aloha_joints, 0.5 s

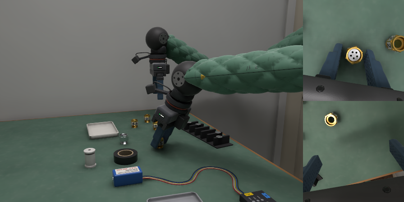R joints 47 20 -27 82 37 -116 25, 907 -244 924, 0 0 -100, 0 -100 0, 110. L joints 72 29 -87 80 71 -56 8, 947 49 841, 31 -31 -90, -70 -71 0, 36. Torso joints 722. Camera 1060 748 1113, -12 -97 -21, -99 13 -1
[1.250, 0.513, -1.511, 1.399, 1.237, -0.972, 0.142, 0.33, 0.822, 0.357, -0.475, 1.430, 0.651, -2.027, 0.430, 1.00, 0.722]

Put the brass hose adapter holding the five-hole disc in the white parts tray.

[1.250, 0.512, -1.510, 1.398, 1.240, -0.972, 0.140, 0.27, 0.821, 0.358, -0.475, 1.431, 0.651, -2.027, 0.430, 1.00, 0.722]
